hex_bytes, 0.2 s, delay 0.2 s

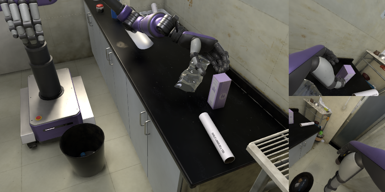R -469 459 985, 0 100 0, 36 0 -93, 168, tips 26 -18 216, 37 182 218, 7 183 219, -22 184 213, -49 181 180. L 333 671 978, 24 50 -83, -96 0 -28, 92, tips 27 -23 218, 37 -141 219, 7 -141 219, -22 -142 213, -48 -146 191. Camera 1578, 0 65 76, 100 1 0

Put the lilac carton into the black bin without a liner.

8007FF80080080080000080080080080080080080080080080080080080080080080C807913800800800735800800800800800800800800800800800800800800800
